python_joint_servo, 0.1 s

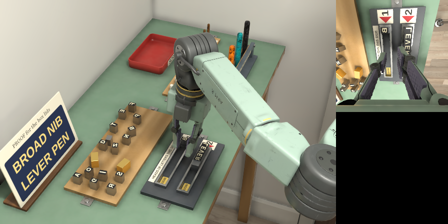R joints -59 96 77 127 80 94 51, 615 -43 870, 6 -4 -100, -86 50 -7, 23. Torso joints 601. Base. Camera 753 870 1685, -9 -78 -62, -99 10 1
arm.servo_j([-1.022, 1.670, 1.340, 2.208, 1.399, 1.639, 0.890])
arm.gripper.move(0.023)
torso.move(0.601)
base.move(0.000, 0.000, 0.000)

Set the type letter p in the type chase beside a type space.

arm.servo_j([-0.847, 1.694, 1.379, 2.071, 1.404, 1.636, 0.897])
